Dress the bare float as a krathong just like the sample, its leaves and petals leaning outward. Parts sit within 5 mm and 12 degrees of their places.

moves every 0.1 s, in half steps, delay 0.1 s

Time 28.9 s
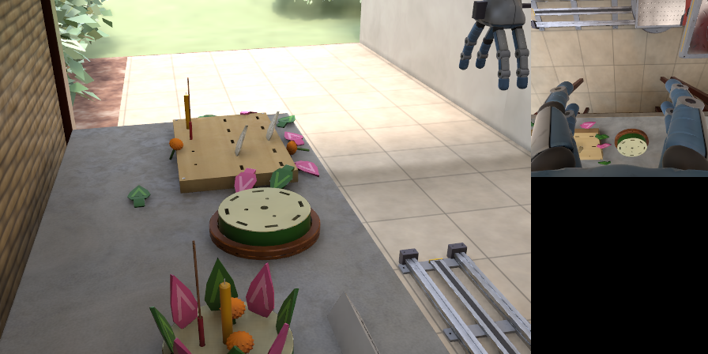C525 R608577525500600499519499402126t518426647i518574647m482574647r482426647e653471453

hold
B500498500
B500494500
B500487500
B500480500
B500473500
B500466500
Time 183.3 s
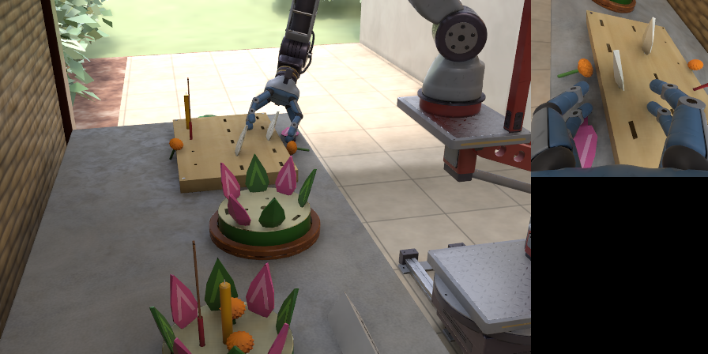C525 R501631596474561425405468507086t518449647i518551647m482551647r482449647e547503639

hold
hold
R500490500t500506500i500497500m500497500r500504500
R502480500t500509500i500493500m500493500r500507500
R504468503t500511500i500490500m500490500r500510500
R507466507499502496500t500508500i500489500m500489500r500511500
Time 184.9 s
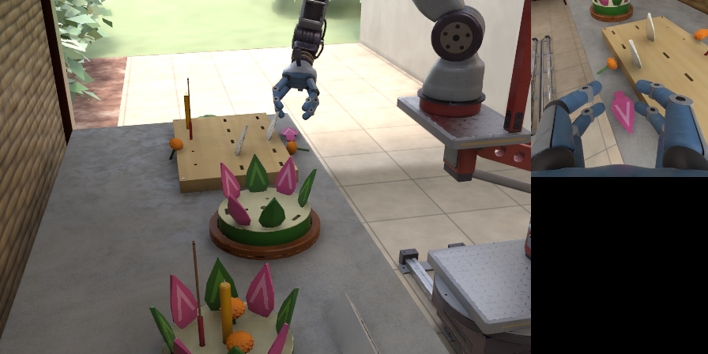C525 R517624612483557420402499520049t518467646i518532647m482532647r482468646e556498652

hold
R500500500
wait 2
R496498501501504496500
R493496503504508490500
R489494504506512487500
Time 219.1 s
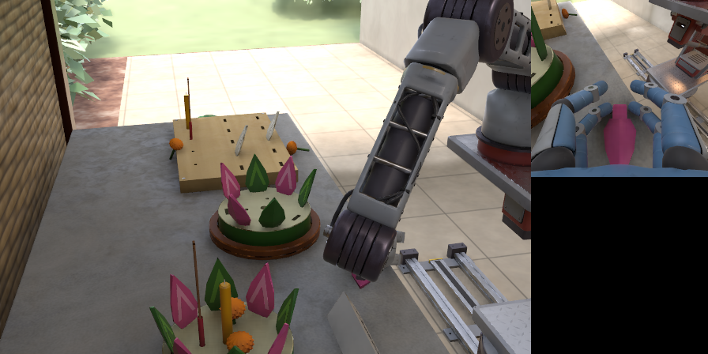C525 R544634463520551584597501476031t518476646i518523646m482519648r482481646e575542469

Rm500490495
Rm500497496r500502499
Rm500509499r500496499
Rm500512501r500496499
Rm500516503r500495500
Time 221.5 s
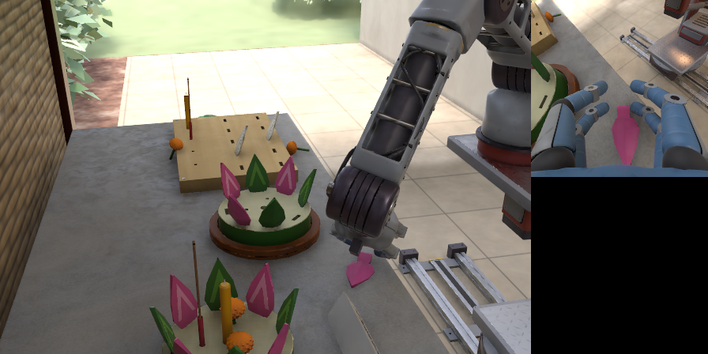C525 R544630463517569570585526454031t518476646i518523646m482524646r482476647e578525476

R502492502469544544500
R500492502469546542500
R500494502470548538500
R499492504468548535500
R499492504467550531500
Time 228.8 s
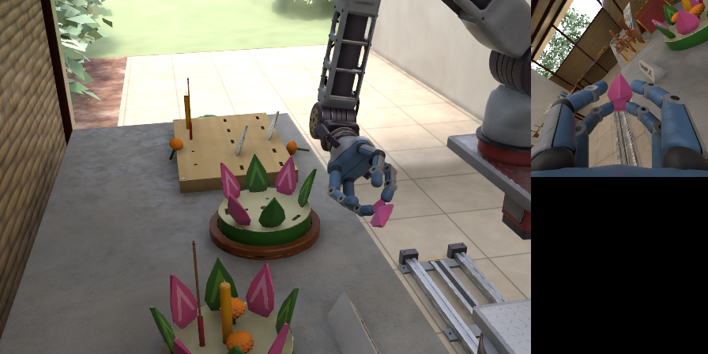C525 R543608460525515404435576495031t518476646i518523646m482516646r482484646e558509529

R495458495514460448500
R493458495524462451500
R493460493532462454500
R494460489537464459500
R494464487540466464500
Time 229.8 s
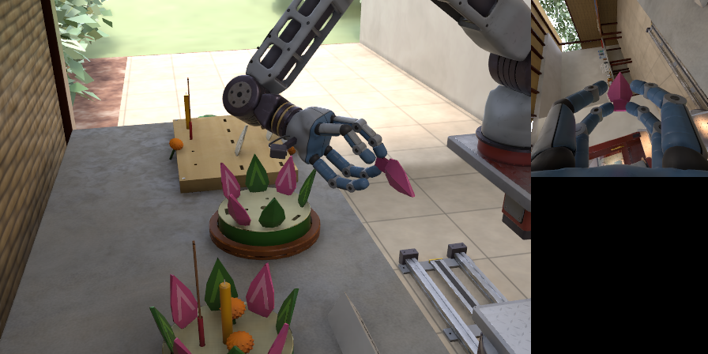C525 R541595455579526445491595531031t518476646i518523646m482516646r482484646e556516517

R491532480560482489500
R495536483566486494500
R495536483567490499500
R497534483566494503500
R496538485568496507500
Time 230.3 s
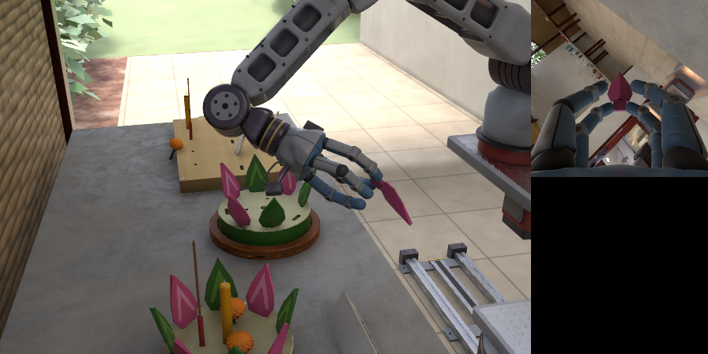C525 R539605452586545477490560579031t518476646i518523646m482516646r482484646e555525506

R498538486567498511500
R496540485565502514500
R498540488558504517500
R498538489552506518500
R497532491542506517500
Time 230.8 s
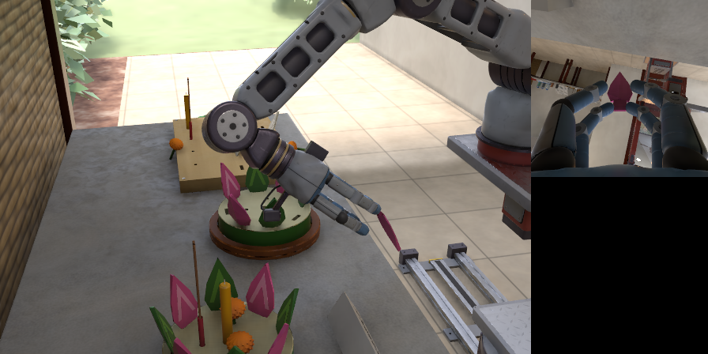C525 R538615450580559501488516598031t518476646i518523646m482516646r482484646e556531496

R499528492532506513500
R501522496519504509500
R500520498
R500512502
R500506500
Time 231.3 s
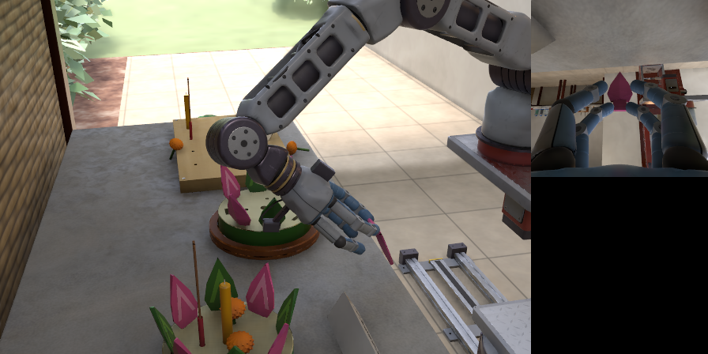C525 R538620449577564508490500599031t518476646i518523646m482516646r482484646e557534492

hold
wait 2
R500504500
R498510500
R498516500
R494518501
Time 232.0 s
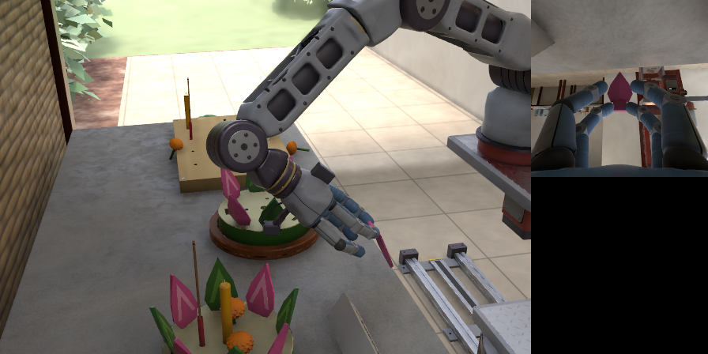C525 R538622449577564508490500599031t518476646i518523646m482516646r482484646e557535492

R488518500
R480518499
R476518496500500498500
R476520496
R478522497500500498500
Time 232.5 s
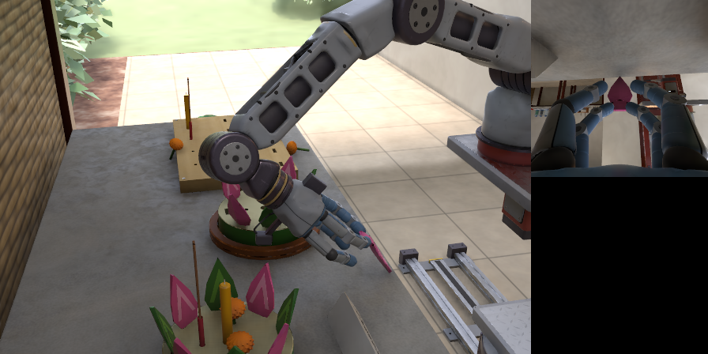C525 R534626449577563508490500599031t518476646i518523646m482516646r482484646e553543492

R480522499500500498500
R482522497
R486522498500500498500
R490516498
R492512501
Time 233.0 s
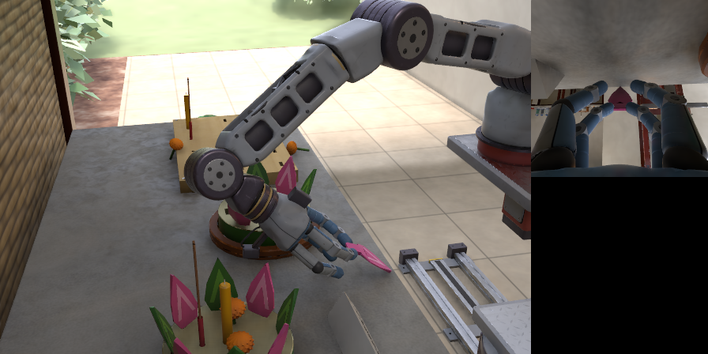C525 R529631448578562508490500599031t518476646i518523646m482516646r482484646e550552491

hold
hold
hold
Rm500504500r500496500
Rm500507500r500493500
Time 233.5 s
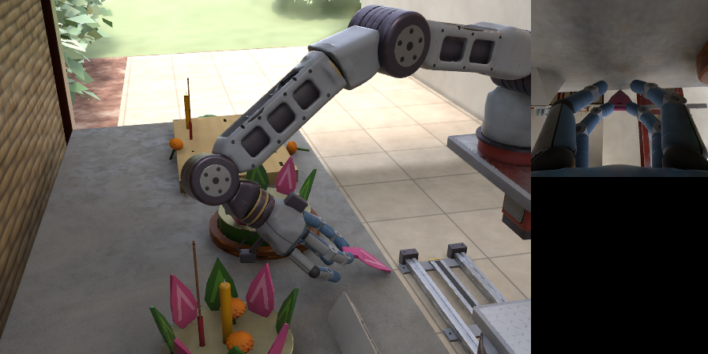C525 R529632448578562508490500599031t518476646i518523646m482517646r482483646e550553491

Rm500509500r500491500
Rm500505500r500495500
Rm500499500r500501500
Rm500496500r500504500
Rm500496501
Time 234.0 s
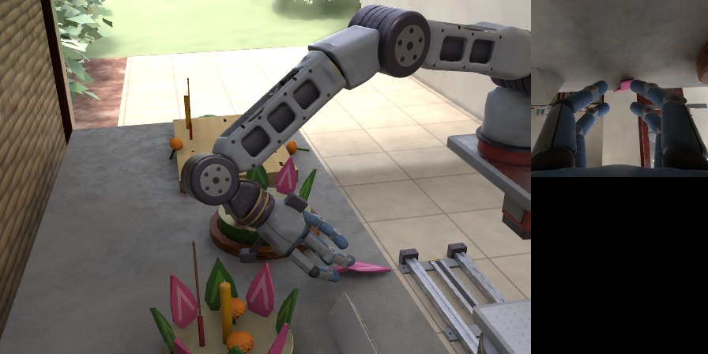C525 R529632448578562508490500599031t518476646i518523646m482522646r482479646e550553491

Rr500502501
hold
Rm500499500
Rr500501500
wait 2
R500492500
R500478500
R500454500499500504500
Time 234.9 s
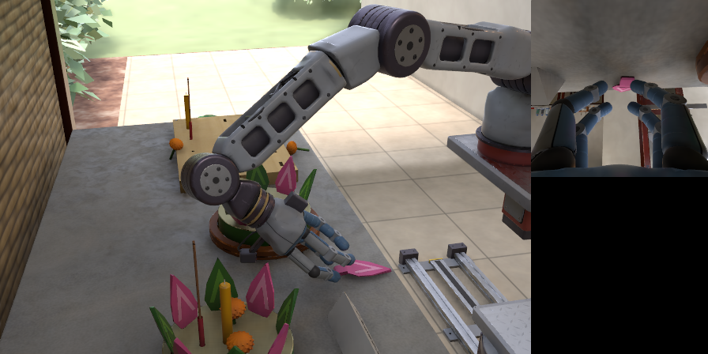C525 R529631448578562508490500599031t518476646i518523646m482520647r482480647e551552491

R500434500499500508500
R502408500497500516500
R502392498498500524500
R504378499497500530500
R504380501497500530500
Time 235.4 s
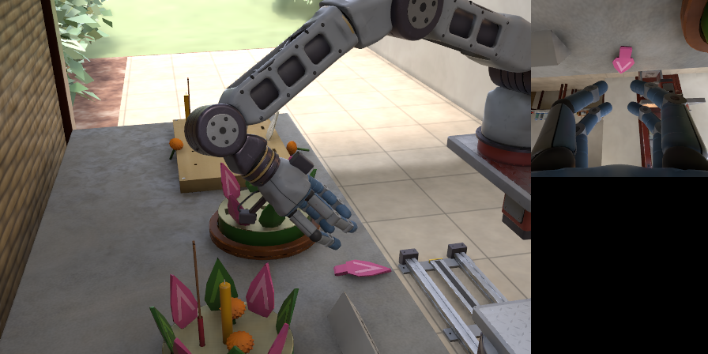C525 R529611448570571507490500599031t518476646i518523646m482520647r482480647e559529495

R504390501496500528500
R502404500496500524500
R500422500497500518500
R500438500500500512500
R502460500
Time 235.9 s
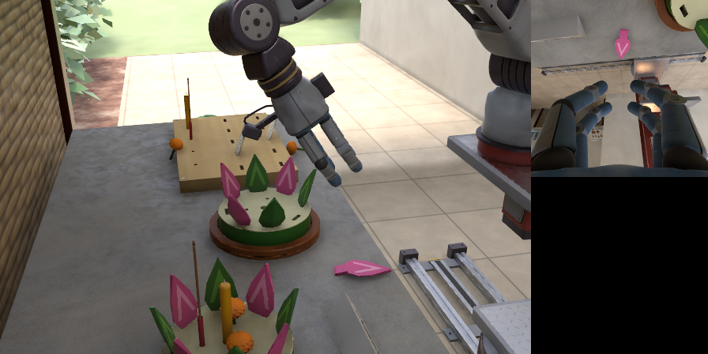C525 R529587448553584505490500600031t518476646i518523646m482520647r482480647e570511500

R502474500500498502500
R500488500500498502500
R500494500500500502500
hold
hold
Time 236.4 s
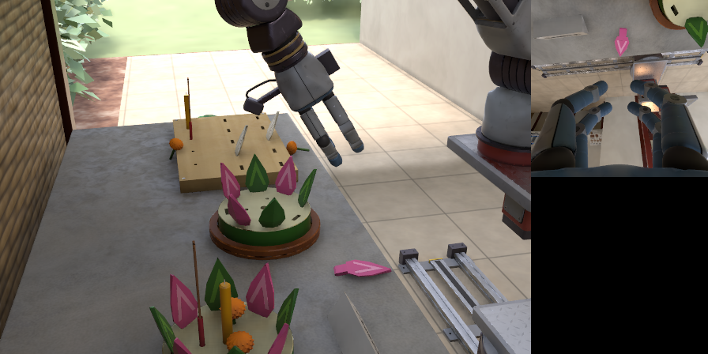C525 R529582448551586505490500599031t518476646i518523646m482520647r482480647e571509500

hold
B500504500
B500514500
R500502498 B500530500
B500545500
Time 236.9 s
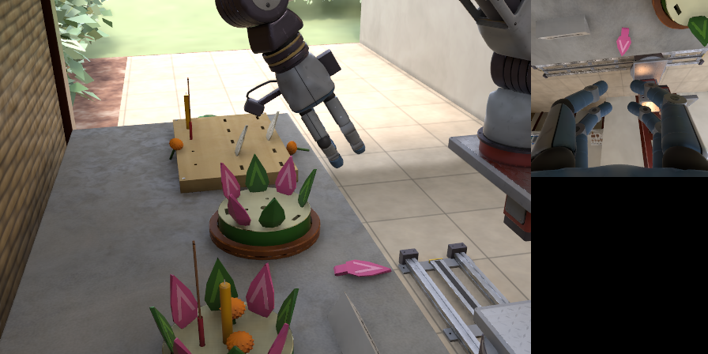C525 R530582443551586505490500599031t518476646i518523646m482520647r482480647e572509495

B500557500
B500562500
B500563501
B500559501
B500550500
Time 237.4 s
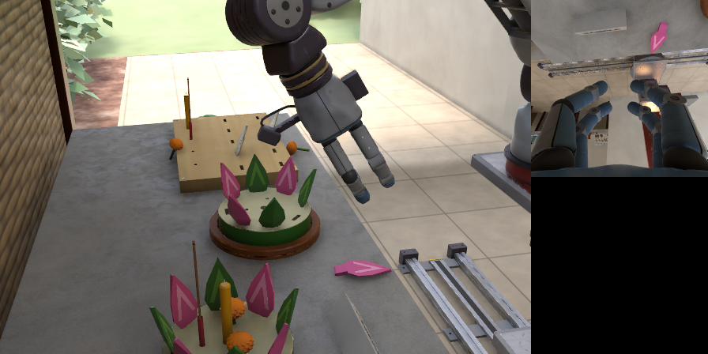C525 R536583413551586506490500599031t518476646i518523646m482520647r482480647e578509466

B500536500
B500520500
hold
hold
hold
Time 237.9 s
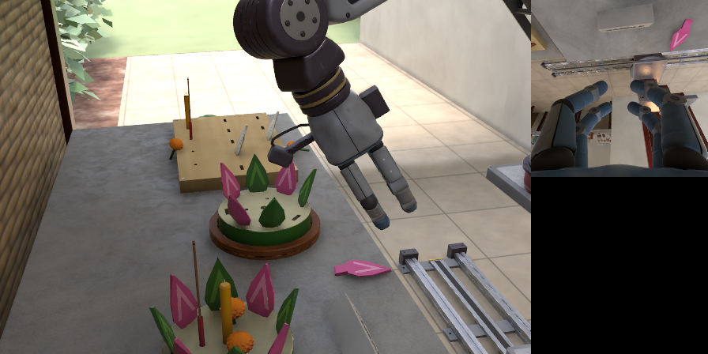C525 R538583404551586506490500599031t518476646i518523646m482520647r482480647e580509456

hold
hold
R500502502498494502500t500499500i500501500m500504500r500495500
R501504506494488501500t500496500i500505500m500508500r500492500
R502508511485478504500t500493500i500508500m500511500r500489500
R502514514479466505500t500492500i500508500m500510500r500490500
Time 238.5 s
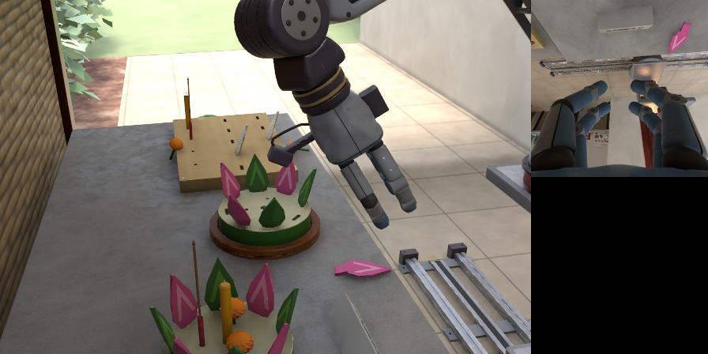C525 R538583405550586506484503599036t518474646i518526646m482525647r482475647e580508457

R501516518474454508500r500494500
R501518520470446507500i500503500
R503516521470440509500
R501518520470438511500
R503518519472436512500
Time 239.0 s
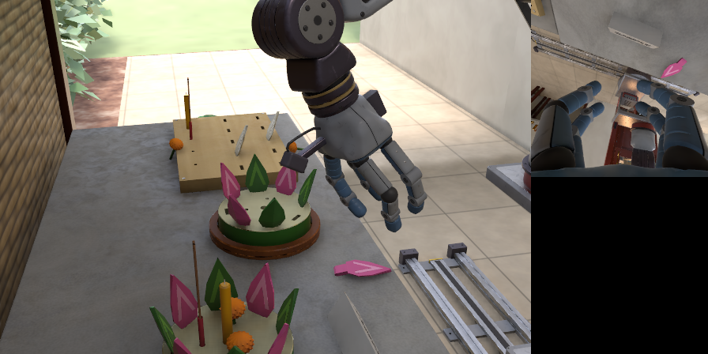C525 R538588410541591505439523576050t518467646i518533646m482533647r482467647e585502461

R503516521472436510500
R503516517474436510500
R501514518476436510500
R501514516478434511500
R501514516478434511500
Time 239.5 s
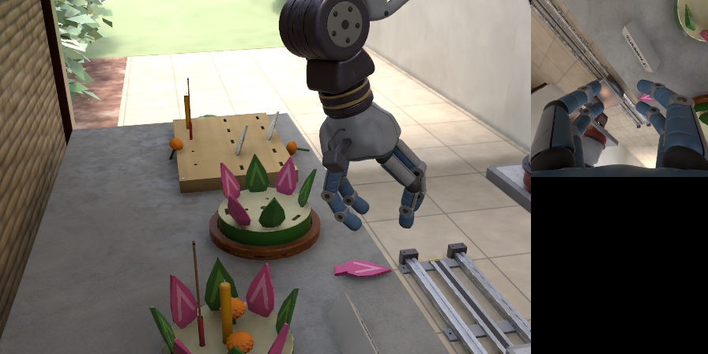C525 R538592414531595504410528532050t518467646i518533646m482533647r482467647e590496464

R504514515480434511500
R503514517482434511500
R503514517484432512500
R501514516484432512500
R502514514486432512500
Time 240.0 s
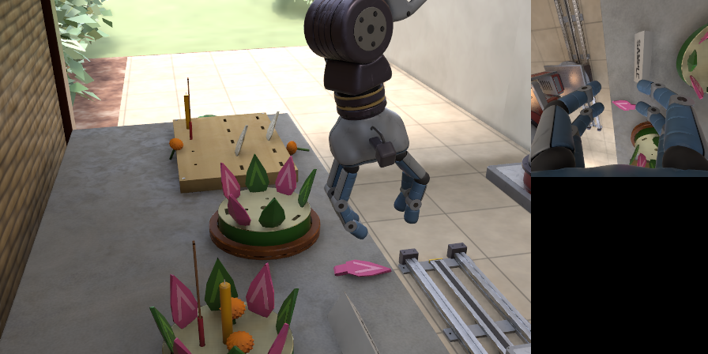C525 R539596418520598502406520472050t518467646i518533646m482533647r482467647e595491468

R502512514488434512500
R502512514490432513500
R502512514492432513500
R502514514494432513500
R504514515494432513500
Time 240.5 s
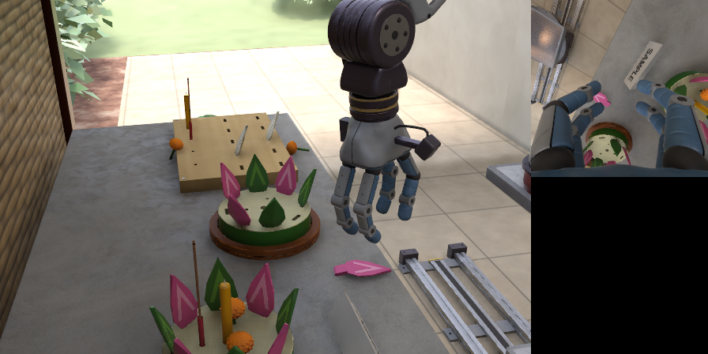C525 R539599422508600501436506423050t518467646i518533646m482533647r482467647e599488470

R504512515496432512500
R504512515498432512500
R502514514500430514500
R502512514500430514500
R502512514502432514500
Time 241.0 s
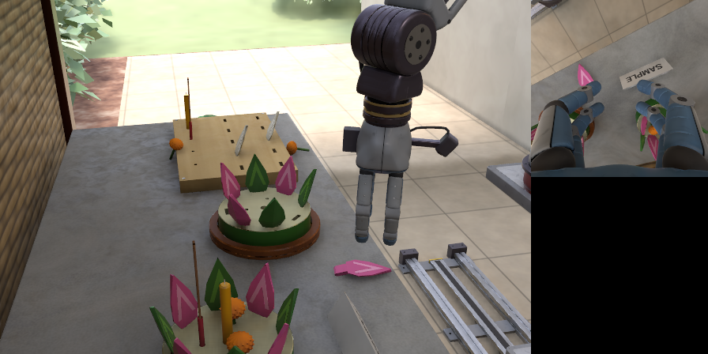C525 R540602425497600500491499400050t518467646i518533646m482533647r482467647e604485473

R502514514504432513500
R502512514506432515500
R502512514508432515500
R504512515508434515500
R502514514510434514500
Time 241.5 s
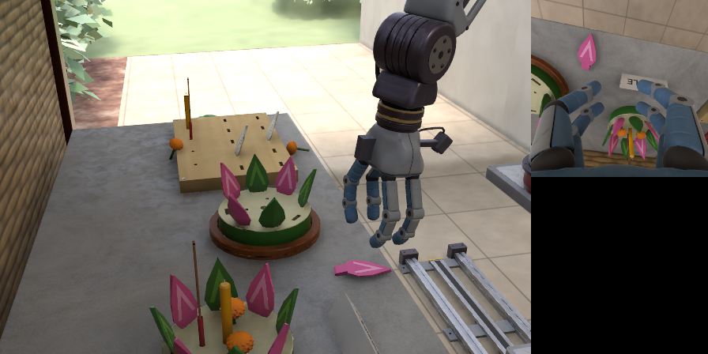C525 R540605429485599498548506412050t518467646i518533646m482533647r482467647e607483475

R502514514512434514500
R502514514514432514500
R502514514516434517500
R502514514516434517500
R504514515518434515500
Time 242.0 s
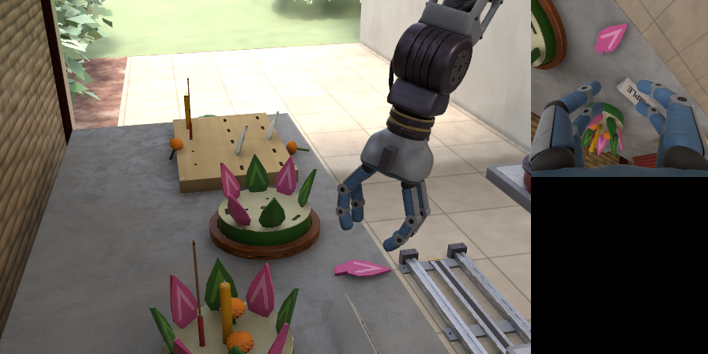C525 R540609433474597497586522454050t518467646i518533646m482533647r482467647e609482476

R504514515520434515500
R502514514521436518500
R502514514521438518500
R501514516524438516500
R501514516526438516500
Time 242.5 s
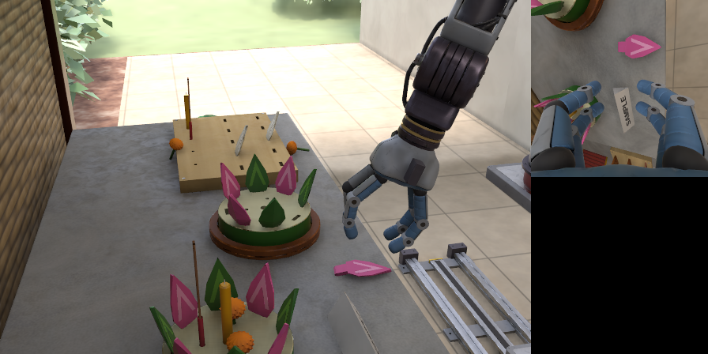C525 R540613437462592496591538518050t518467646i518533646m482533647r482467647e610481477

R501516516526438516500
R503516517528438517500
R501516516530440517500
R501516516531440519500
R501518518531440519500
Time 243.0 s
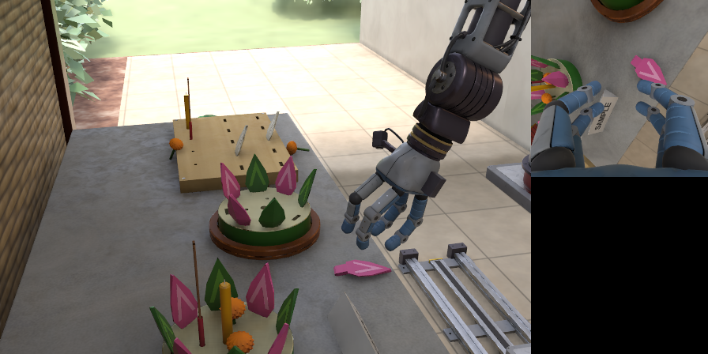C525 R541616440453588495566538565050t518467646i518533646m482533647r482467647e610481476

R501516518533440520500
R501518518536442518500
R501518518536444518500
R503520519534448518500
R501518518532454515500
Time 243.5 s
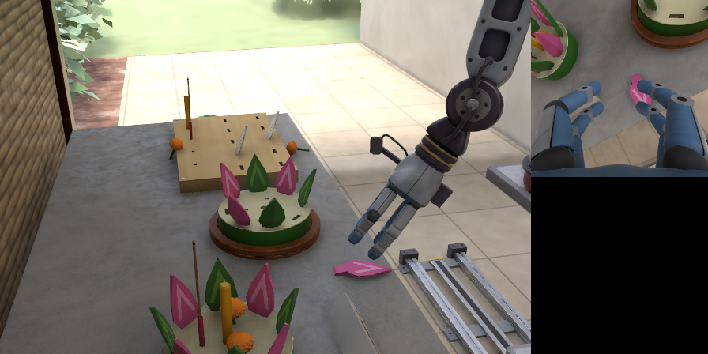C525 R541621446442581494515518597050t518467646i518533646m482533647r482467647e607483474

R501516516528462513500
R502512514523470510500
R503508509515480508500
R501506506509488506500
hold
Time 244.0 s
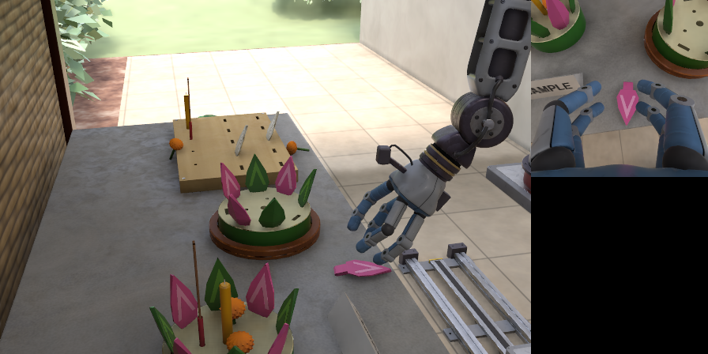C525 R541624449438578494491501600050t518467646i518533646m482533647r482467647e604485472

hold
hold
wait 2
R499506504500504498500
R497512508500510498500
R496526512501516496500
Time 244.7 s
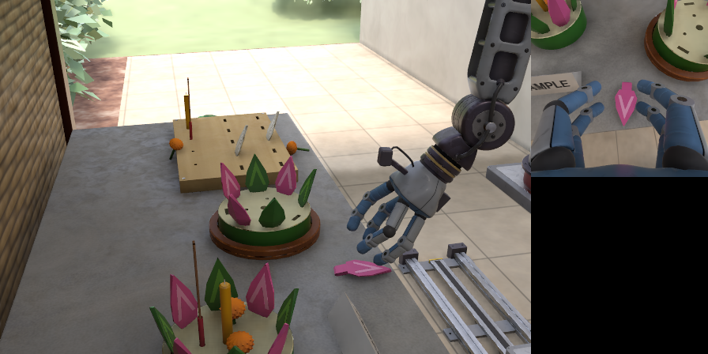C525 R541625450438578495493500600050t518467646i518533646m482533647r482467647e603486471

R496538514501518496500
R496544510499514496500
R497538504
R500528500500502500500
R500518500
